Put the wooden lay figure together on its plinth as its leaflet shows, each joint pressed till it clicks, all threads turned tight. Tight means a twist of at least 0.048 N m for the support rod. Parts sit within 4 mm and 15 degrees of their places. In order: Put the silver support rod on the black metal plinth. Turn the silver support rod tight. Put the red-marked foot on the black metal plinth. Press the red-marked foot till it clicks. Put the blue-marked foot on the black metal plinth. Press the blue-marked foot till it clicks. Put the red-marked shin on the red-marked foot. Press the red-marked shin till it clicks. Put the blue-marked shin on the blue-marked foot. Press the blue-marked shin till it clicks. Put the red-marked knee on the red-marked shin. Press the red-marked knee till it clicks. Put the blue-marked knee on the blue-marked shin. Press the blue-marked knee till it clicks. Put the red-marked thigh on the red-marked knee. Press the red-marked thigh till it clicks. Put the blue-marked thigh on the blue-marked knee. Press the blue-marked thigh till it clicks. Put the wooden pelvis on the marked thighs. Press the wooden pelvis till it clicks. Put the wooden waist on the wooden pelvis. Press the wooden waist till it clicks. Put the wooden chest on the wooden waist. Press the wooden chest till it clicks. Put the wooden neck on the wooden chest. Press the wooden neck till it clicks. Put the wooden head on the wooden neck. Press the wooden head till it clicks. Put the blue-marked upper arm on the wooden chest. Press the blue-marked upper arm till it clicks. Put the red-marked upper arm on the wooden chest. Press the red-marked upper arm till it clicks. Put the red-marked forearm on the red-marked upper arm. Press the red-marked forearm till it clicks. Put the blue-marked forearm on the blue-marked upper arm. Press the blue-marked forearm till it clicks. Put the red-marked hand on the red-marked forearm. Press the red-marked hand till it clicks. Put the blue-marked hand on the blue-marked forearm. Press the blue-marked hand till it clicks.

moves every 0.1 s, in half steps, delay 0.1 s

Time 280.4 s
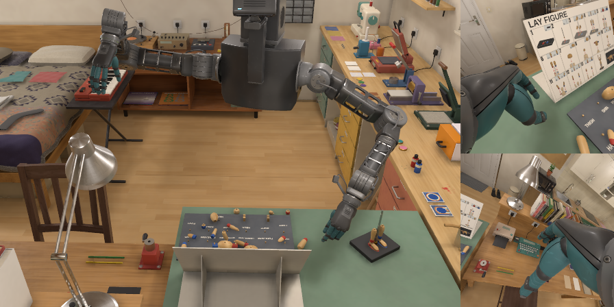C531 R392642602500600500471500404096t515488623i521606624m504606625r487607622e388649696 L580757536460591512530501595018t515477625i515430626m506456574r490460566e655692627

hold
L500494504500506500500
L500490513501512498500
L496488525500522496500
L491492538498532495500
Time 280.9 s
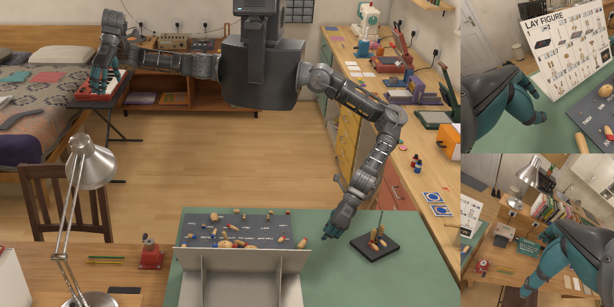C531 R392642602500600500471500404096t515488623i521606624m504606625r487607622e388649696 L580756539462591515537500593018t515477625i515430626m506456574r490460566e656690627

L483500548497538494500
L481506551495540493500
L480510553495540493500
L480512553495540493500
L480516553495540493500
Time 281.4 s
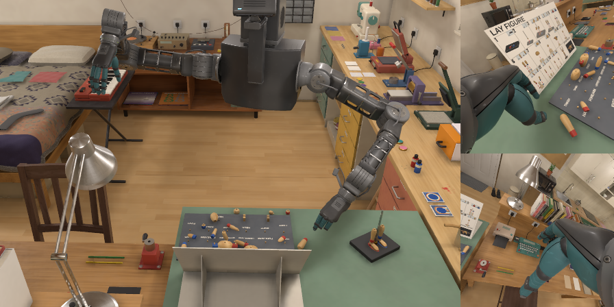C531 R392642602500600500471500404096t515488623i521606624m504606625r487607622e388649696 L576757552474594522566501575018t515477625i515430626m506456574r490460566e657688628

L479516552494540494500
L480518553494538494500
L480518553493538496500
L481518551493540496500
L481518551493540496500
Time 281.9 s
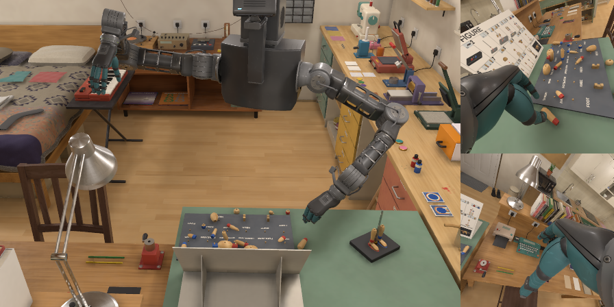C531 R392642602500600500471500404096t515488623i521606624m504606625r487607622e388649696 L572762566486596523588501548018t515477625i515430626m506456574r490460566e657690629

L480518553493540496500
L480520553492540498500
L481520551492540498500
L483520552492540498500
L483522552491538500500
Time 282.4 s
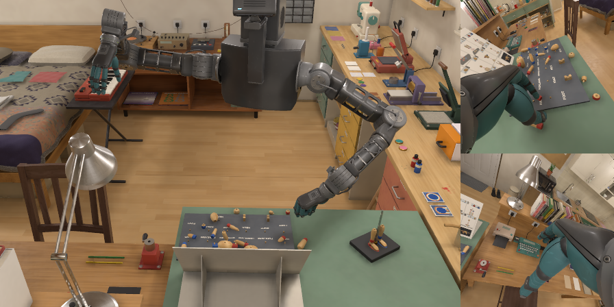C531 R392642602500600500471500404096t515488623i521606624m504606625r487607622e388649696 L567767579495598518599502515018t515477625i515430626m506456574r490460566e655694630

L483522552491538500500
L483522552491540500500
L484522550491540500500
L483524552492540502500
L481526551492540502500
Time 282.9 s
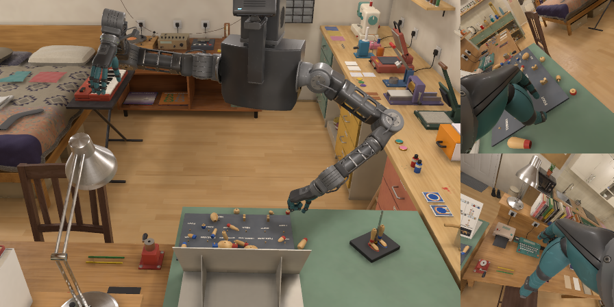C531 R392642602500600500471500404096t515488623i521606624m504606625r487607622e388649696 L563772592500599511598502480018t515477625i515430626m506456574r490460566e653698630

L484526550492538502500
L484526550492538502500
L485528549491540504500
L484528546493540505500
L487532545493538505500
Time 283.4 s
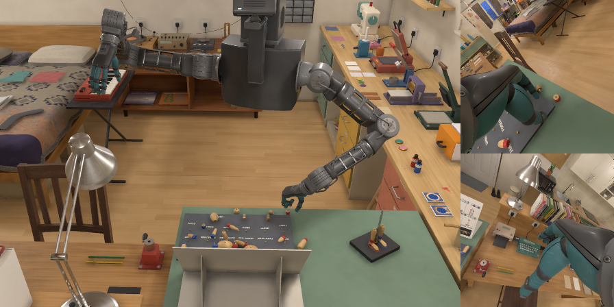C531 R392642602500600500471500404096t515488623i521606624m504606625r487607622e388649696 L559779604499600503585503448018t515477625i515430626m506456574r490460566e650703631

L490532540494536503500
L491528529495528504500
L493520517496520503500
L498512508
L499504502500504500500
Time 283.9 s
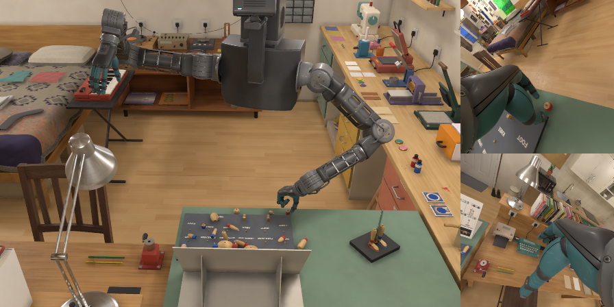C531 R392642602500600500471500404096t515488623i521606624m504606625r487607622e388649696 L557785611496600500572503430018t515477625i515430626m506456574r490460566e647707631

hold
L500500500
hold
L502502501
L502506501501500498500
L503510504
L503512504502500496500
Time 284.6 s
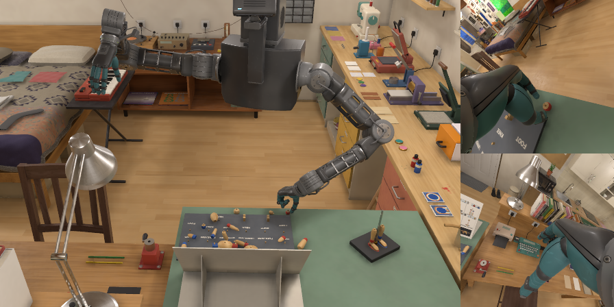C531 R392642602500600500471500404096t515488623i521606624m504606625r487607622e388649696 L557786611497600500571503430018t515477625i515430626m506456574r490460566e646708631

L504512505500498496500
L504510502500498496500
L503510504
L503512504502500496500
L503512504
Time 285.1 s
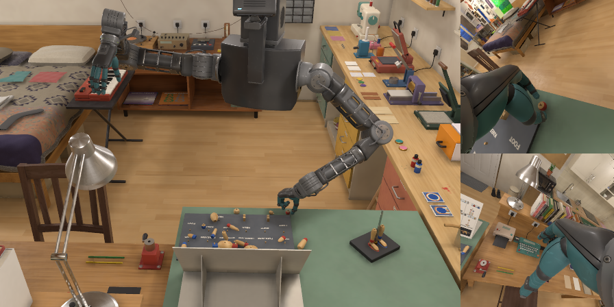C531 R392642602500600500471500404096t515488623i521606624m504606625r487607622e388649696 L558789612499600501572501431018t515477625i515430626m506456574r490460566e646709632

L502510501
L501508498
L500506500
L500500500
hold
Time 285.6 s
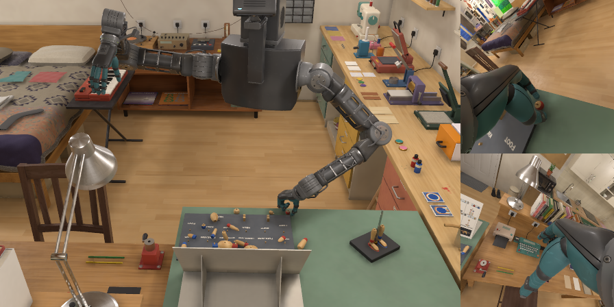C531 R392642602500600500471500404096t515488623i521606624m504606625r487607622e388649696 L559791612501600502572501431018t515477625i515430626m506456574r490460566e645709632

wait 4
Lt500498500i499502500
Lt500494500i500506500
hold
Lt500495500i500507500
Lt500495500i500507500
Lt500496500i501507500
Lt500495500i501508500
